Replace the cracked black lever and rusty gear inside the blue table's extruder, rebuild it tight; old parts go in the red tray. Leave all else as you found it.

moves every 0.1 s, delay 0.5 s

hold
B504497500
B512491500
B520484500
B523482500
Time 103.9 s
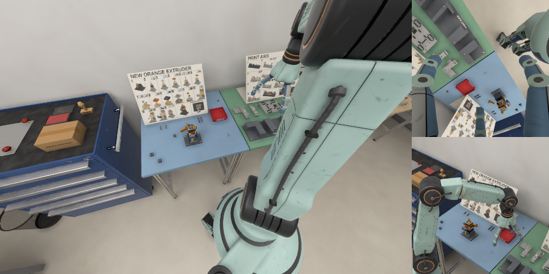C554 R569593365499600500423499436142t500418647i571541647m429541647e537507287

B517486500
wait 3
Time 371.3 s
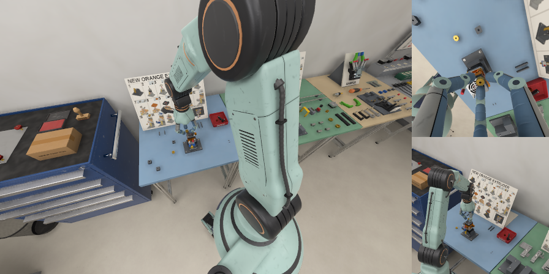C554 R474635352500600500566500575020t500483646i516509647m485509647e512514298

R500500500500516500500
R500500500500537500500t500507497i492496496m509495495
R500500500500548501500t500507497i491496496m509494495
R500500500500550501500t500508497i490496496m509492495
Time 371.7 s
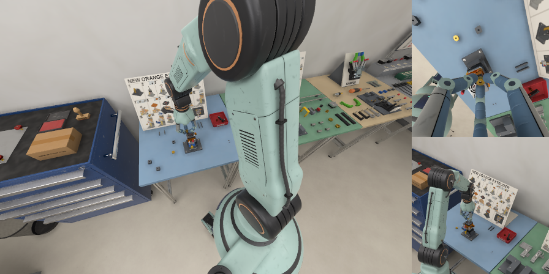C554 R474635352500600500566500575013t500486647i512507647m487508647e512514298

R500500500500552500500i488497495m510490494
R500500500500552500500t500506497i489501496m506490495
R500500500500552500500t500506497i490504497m504488496
R500500499500551500500t500507497i489504497m503486496
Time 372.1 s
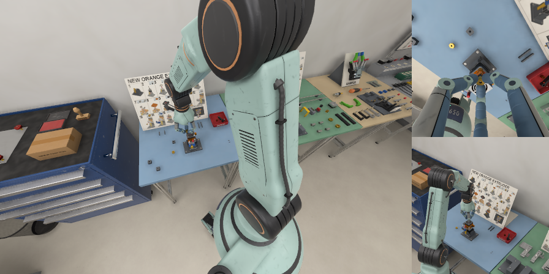C554 R474635352500600500593500537010t500488646i512504646m489509646e512514298

R499500499500536500500i492503497m503485495
R499500500500515500500t500507497i493504498m503487496
R500500500i491502497m505488495
Rt500508496i492497496m505488495
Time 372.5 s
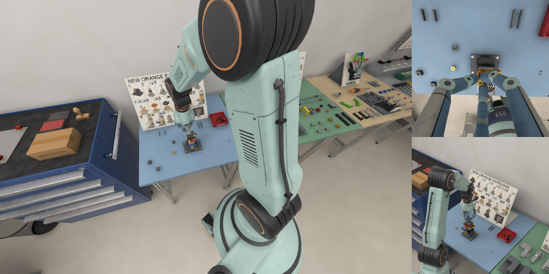C554 R474635352500600500592500461009t500487646i510503645m492511646e512514299

Rt500510495i491495495m506487494
Rt500509495i492495495m508491494
Rt500504498i497498498m503495498
Rt500499500i501501500m500501500
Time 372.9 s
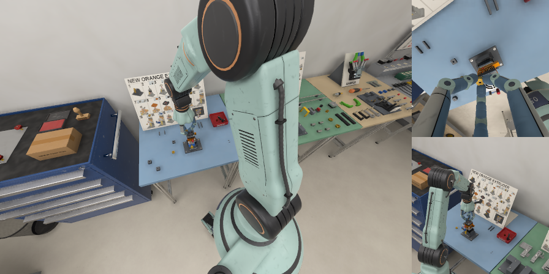C554 R474635352500600500574500433010t500487647i510508646m490508646e512514299

Rt500497500i503502500m498502500
Rt500495500i504502500m496502500
Ri503502500
Rm497501500
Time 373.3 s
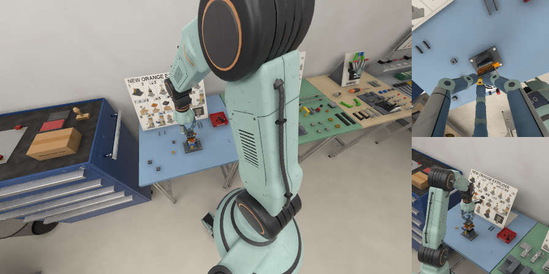C554 R474635352500600500575500433010t500487646i509508646m490508646e512514299

Ri502500500m498500500
Ri502500500m498500500
R500497500m498499500
R500494500i502499501
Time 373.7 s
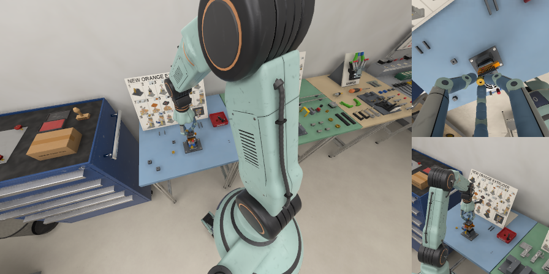C554 R474635352500600500575500433018t500482646i513510646m487510646e512514299

R500489500
R500486500
R500489500
hold
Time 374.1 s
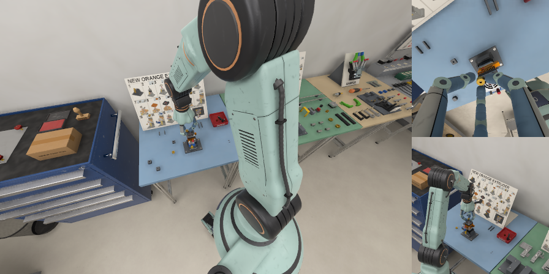C554 R474634352500600500575500433021t500481646i515510646m484510646e512514298

hold
R497500498500491500500
R493500496500481500500
R490500493500471500500
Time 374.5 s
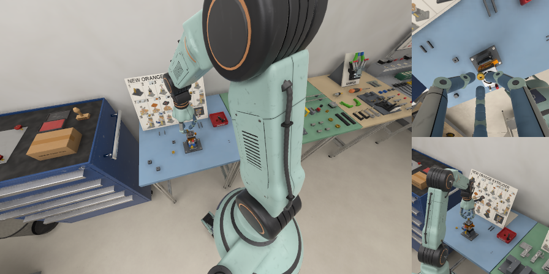C554 R474630352500600500575500433022t500481646i516509647m484510646e514513296

R487500492500463500500
R486500491500460500500
R486500491500460500500
R487501491500459500500
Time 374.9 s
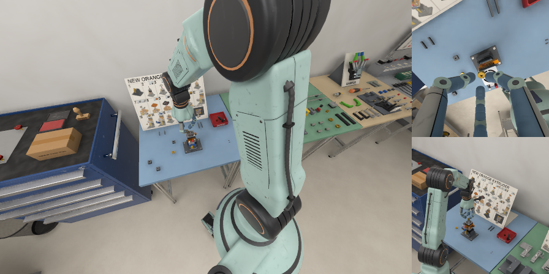C554 R473629351500600500583500444022t500481646i516509647m484510646e514513296

R487502491499459500500
R488504492499459500500
R490507494500458500500
R492511495500458500500
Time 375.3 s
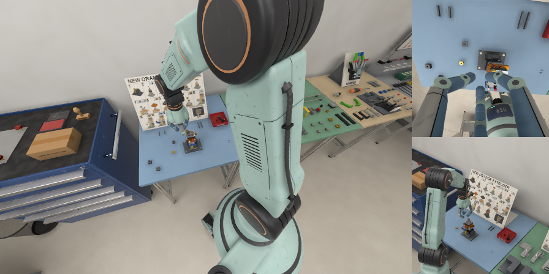C554 R467629347500600500600500500022t500481646i516509647m484509646e512513295

R493513495500459500500
R494515496500459500500
R495515497500459500500
R495515497500459500500
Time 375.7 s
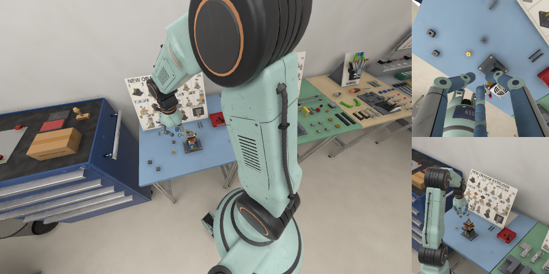C554 R461632344500600500576500565022t500481646i516509647m484509646e509514295

R495516497500458500500
R495516497500458500500
R495516497500459500500
R495516496500459500500
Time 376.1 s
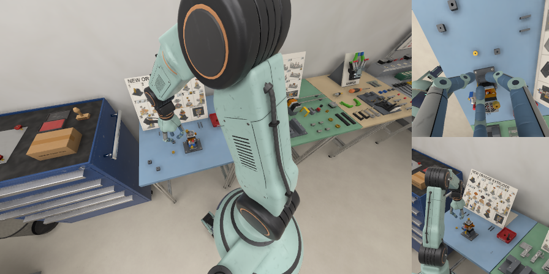C554 R459637342500600500531500595022t500481646i516509647m484509646e506516297

R495516496500459500500
R495516497500459500500
R495515497500459500500
R495515497500460500500
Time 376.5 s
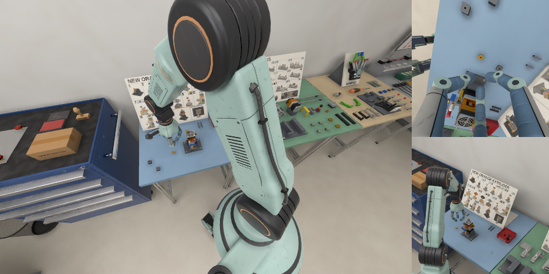C554 R457645341500600500469500595022t500481646i516509647m484509646e502519300

R496514497500463500500
R497514498500474500500
R498512499500485500500
R499508499500493500500
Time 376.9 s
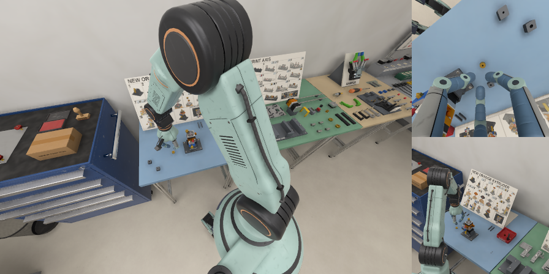C554 R455652339500600500419500558022t500481646i516509647m484509646e498522302

hold
hold
hold
R500506501
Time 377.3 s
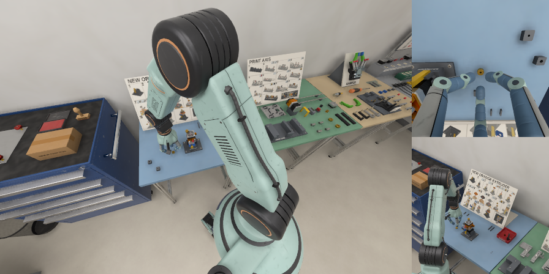C554 R453658338500600500402501522022t500481646i516509647m484509646e494525304

R500512500
R500515500
R500514500
R500509500
hold
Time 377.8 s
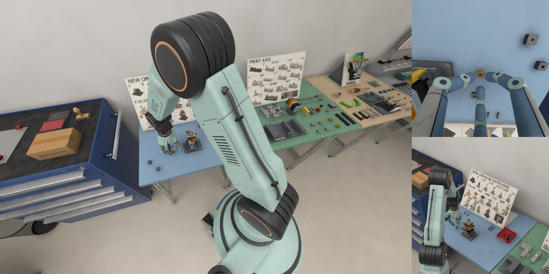C554 R453659338500600500402500520022t500481646i516509647m484509646e493526305

hold
hold
hold
R500501500
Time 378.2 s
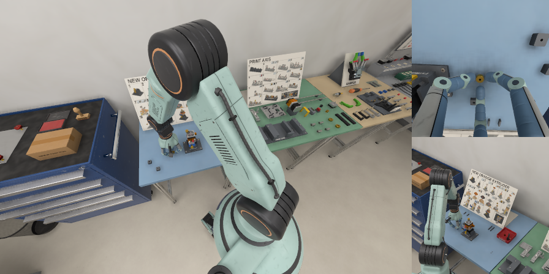C554 R453665338500600500402500520022t500481646i516509647m484509646e491529307

R500502500
hold
R500501500
R500502500
hold
R500500500
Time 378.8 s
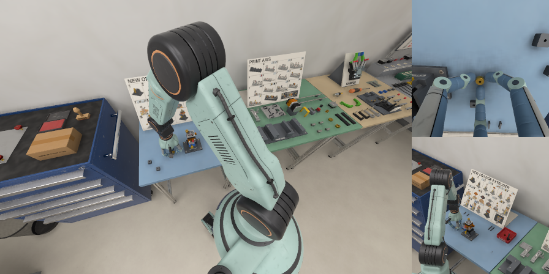C554 R453665338500600500402500520022t500481646i516509647m484509646e491530307

hold
hold
hold
Ri500501500
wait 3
Ri501500500
hold
hold
Rt500505500i496498500m504498500
hold
Rt500502500i498499500m502499500
Rt500503499i495497498m505497498
Rt500506497i491495496m509495496
hold
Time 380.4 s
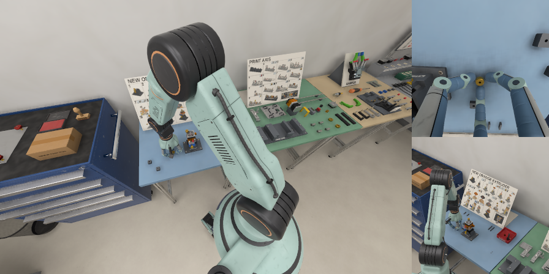C554 R453665338500600500402500520021t500482646i516509647m484509646e491530307

hold
hold
R500496500
R501491500
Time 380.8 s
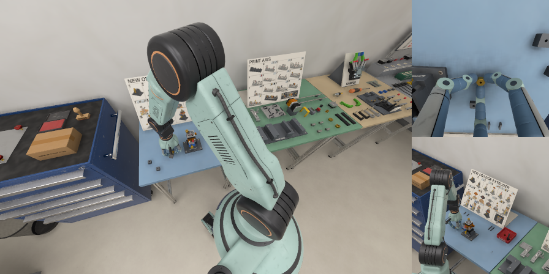C554 R453665338500600500402500520013t500486646i513507646m488507646e491530307

R501486500
R500485500
R500490500
hold
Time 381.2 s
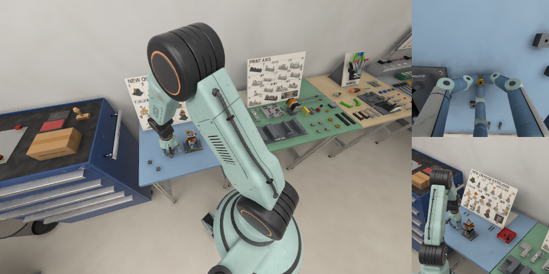C554 R453665338500600500402500520011t500487646i512507646m489507646e491529307

hold
hold
R502493501500492500500
R505486501500483500500
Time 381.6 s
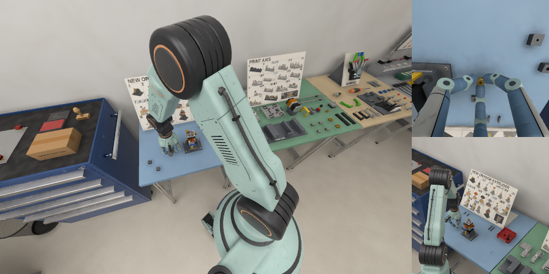C554 R453660338500600500402500520011t500487646i512507646m489507646e493526305

R509479502500475500500
R511474503500470500500
R511472503500467499500
R511473503500467499500
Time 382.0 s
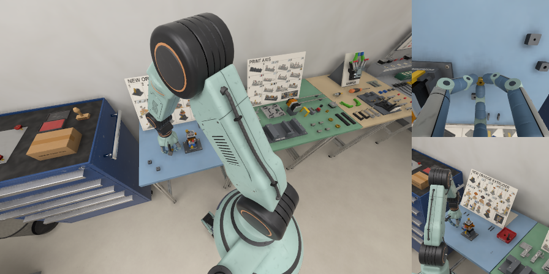C554 R454657338500600500401500512011t500487646i512507646m489507646e494526304

R511473503500467500500
R511472503500467500500
R512472503500466499500
R512474503500466499500
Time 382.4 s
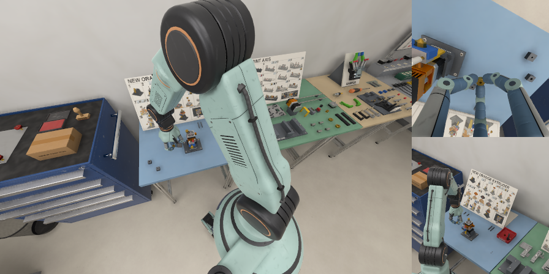C554 R458647339500600500404500472011t500487646i512507646m489507646e501519300

R516480504500466499500
R521486505500465500500
R524492506500466500500
R527497507500467499500
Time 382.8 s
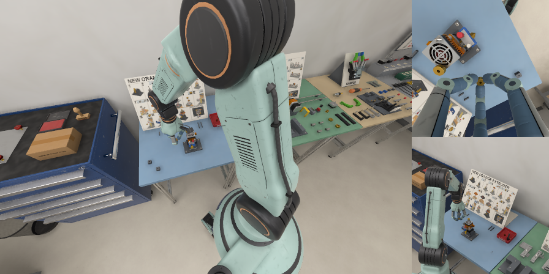C554 R463635341500600500430500429011t500487646i512507646m489507646e509514295

R528500508500467499500
R526500507500470499500
R520502505501478500500
R512504503501487500500
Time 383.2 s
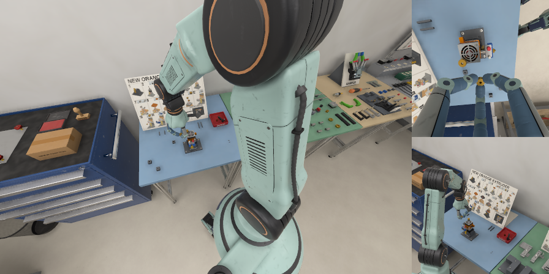C554 R472628343499600500475500403011t500487646i512507646m489507646e516511291

R505503501500494499500
R501502501500498499500
hold
R500500500
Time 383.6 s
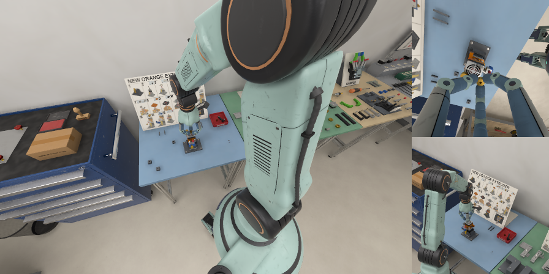C554 R482629346499600500517500402011t500487646i512507646m489507646e519509290

R500500500
R500504500
R500509501
R500507501
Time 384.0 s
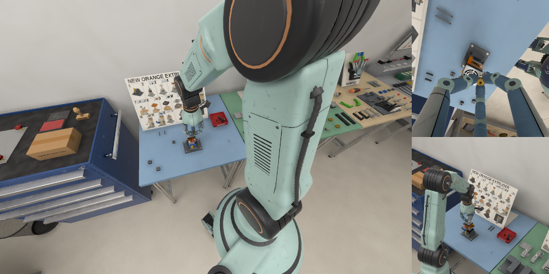C554 R484630346500600500523500403011t500487646i512507646m489507646e519510290

hold
hold
hold
R500501500
R500502500
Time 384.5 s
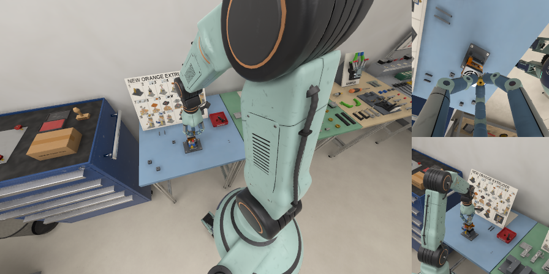C554 R484632347500600500523500403011t500487646i512507646m489507646e518510292

R500502500
R500502500
R500502500
R500502500
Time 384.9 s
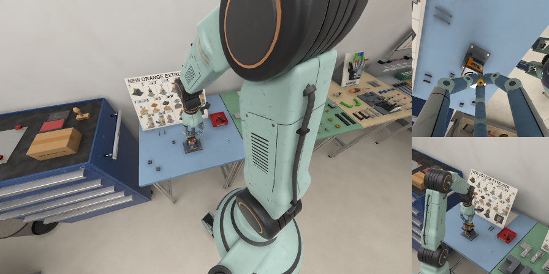C554 R484632347500600500523500403011t500487646i512507646m489507646e518510292

R500502500
R500502500
R500502500
R500502500
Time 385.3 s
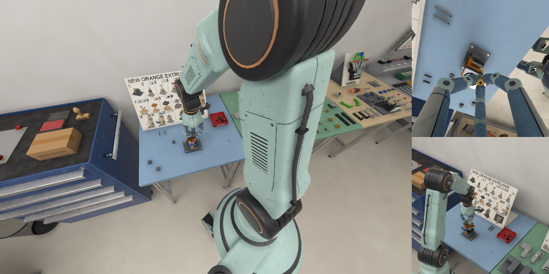C554 R484633347500600500523500403011t500487646i512507646m489507646e518511293

R500502500
R500502500
R500499500
R500499500
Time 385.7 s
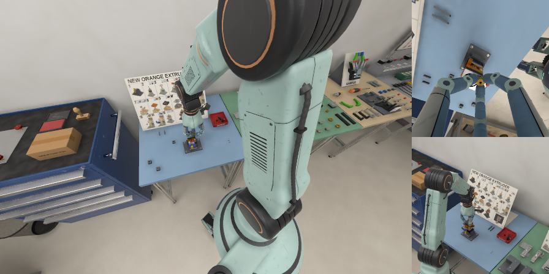C554 R484634347500600500523500403011t500487646i512507646m489507646e518511293

hold
hold
hold
hold
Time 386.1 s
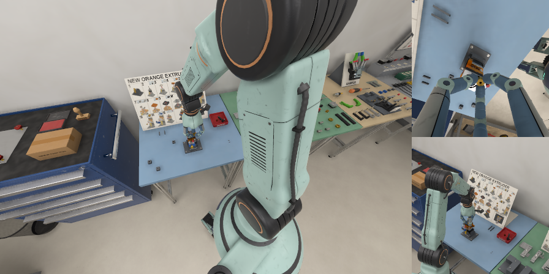C554 R484635347500600500523500403011t500487646i512507646m489507646e517511293

Ri492495495m508496495
Ri491495495m509496495
R500500500500503500500
R500500500500522501500
R500499500500543501500
R500499500500552500500
R500500500500554500500
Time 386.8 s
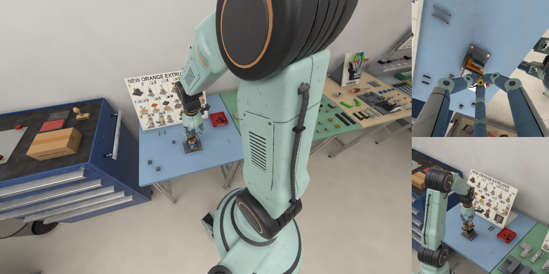C554 R484634347500600500523500403011t500487646i511506646m489506646e517511293

R500500500500554500500i490498495m507494495
R500500500500554501500
R500500500500553501500
R500499500499554500500
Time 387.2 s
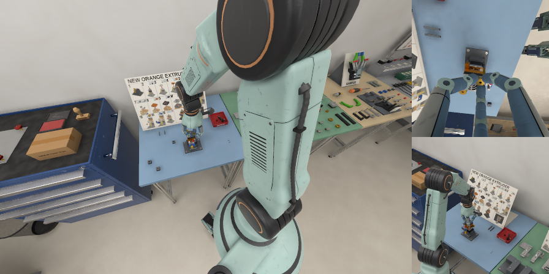C554 R484634347500600500461500408011t500487646i512505646m490508646e518511293

R500499500499554500500
R500500500500553501500
R500499500501554501500
R500499500500553500500i490499496m507493496
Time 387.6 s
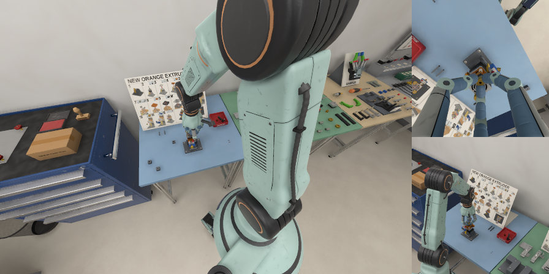C554 R484634347500600501410500456010t500487646i512505645m489507645e518511293

R500500500499554500500
R500500500500555501500
R500499501500555501500
R500499500500553500500
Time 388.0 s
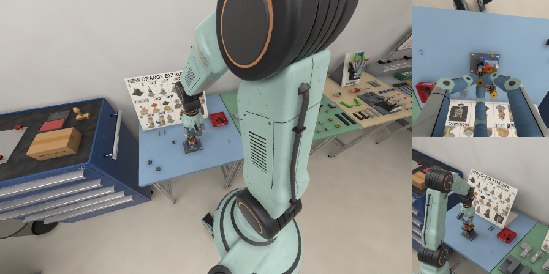C554 R484634347500600501407500536010t500487646i512505645m489507645e518511293

R500500500500553500500
R500500500500554501500i492497495m509495495
R501499500500554501500
R501499500500554500500
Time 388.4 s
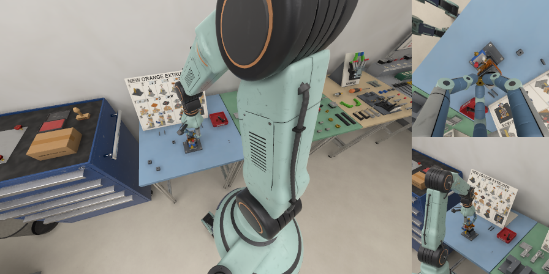C554 R484634347500600500472500596011t500487646i511507646m488506646e517511293

R500500500500554500500
R500499500500554500500
R500499500500554501500
R500499500500554501500
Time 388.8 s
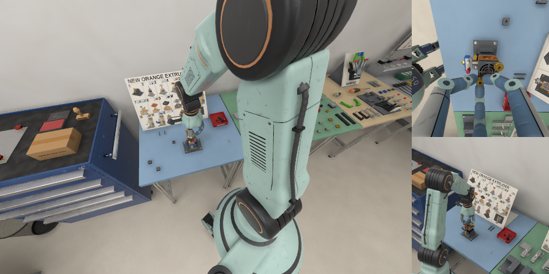C554 R484634347500600500542500591011t500487646i511507645m488506646e517511293

R500499500500554500500
R500499500500553500500
R500499499500554500500
R500499499500551500500
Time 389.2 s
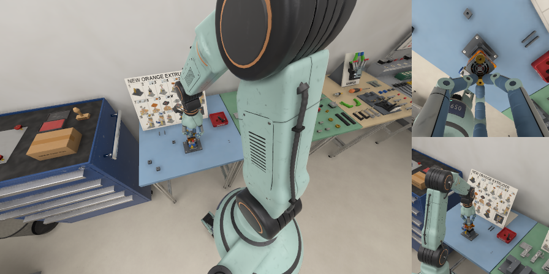C554 R484634347500600500598500521011t500487646i511507645m488506646e517511293

R500499500500531500500
R500499500500511500500
hold
hold
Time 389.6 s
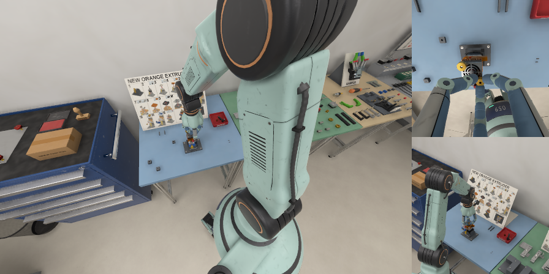C554 R484634347500600500583500444011t500487646i511506645m488506646e518511293

Rt500504498i494498497m507496496
Rt500501500i498499499m502499499
Rt500499500i501501500m499501500
Rt500497500i503502500m497501500
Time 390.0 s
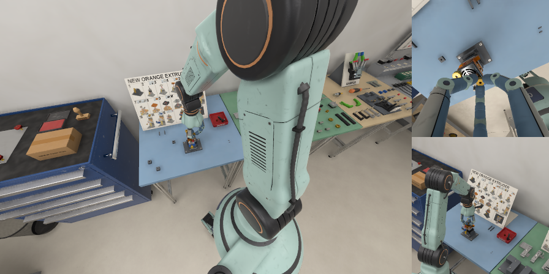C554 R484634347500600500571500430011t500487646i511506645m488506646e517511293

R500500500t500497500m497501500
Rm498501500
Rt500498500
Rt500498500i502501501m499501500
R500500500500496500500m499501500
R500500500500477500500i502501501
R500500500500456500500m499501501
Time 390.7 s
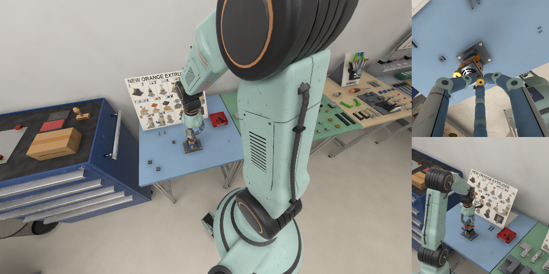C554 R484634347500600500571500430018t500483646i514508645m485508646e517511293

R500499500500447500500
R500499500500446500500
R500500500500446500500
R500500500500445500500t500499501
R500499500501445500500
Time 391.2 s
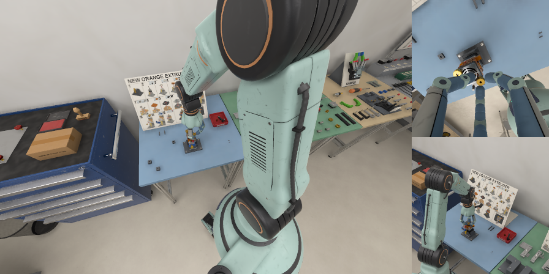C554 R484634347500600500586500449021t500481646i516509646m484509646e517511293

R500499500501445500500
R500500500500445499500
R500500500500445499500
R500500500500446500500
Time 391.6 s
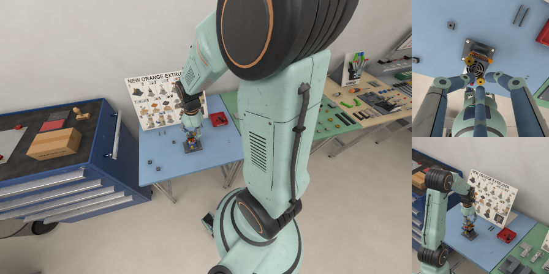C554 R484634347500600499596500529022t500481646i516509646m483509647e517511293

R501500500500446500500
R501500500500445499500
R500500500500445499500
R499500500500445499500
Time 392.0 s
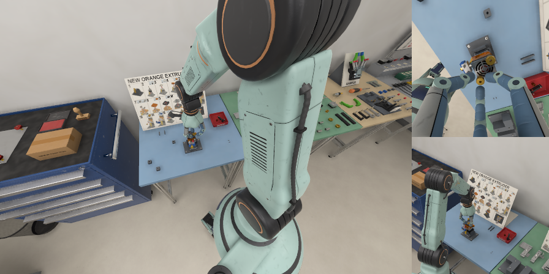C554 R484634347500600500543500591023t500480647i516509646m483509647e518511293

R500500500500446500500
R500500500500445500500
R500500500500446499500
R500500500500446499500
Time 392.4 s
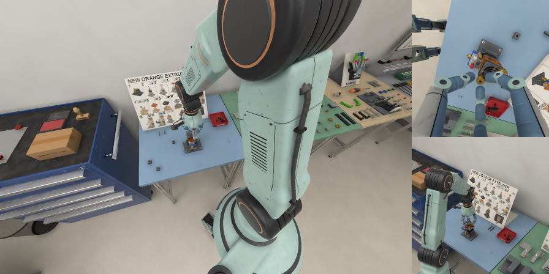C554 R484634347500600500452500588023t500480647i516509646m483509647e518511293

R500500500500445500500
R500500500500445500500
R500500500500445499500
R500500500500446499500
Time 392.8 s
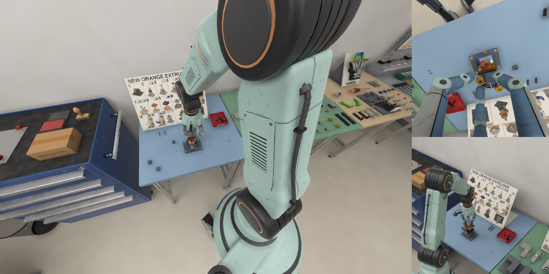C554 R484634347500600500403500525023t500480647i516509646m483509647e518511293

R500500500500445500500
R500500500500445500500
R500500500500445500500
R500500500500445500500
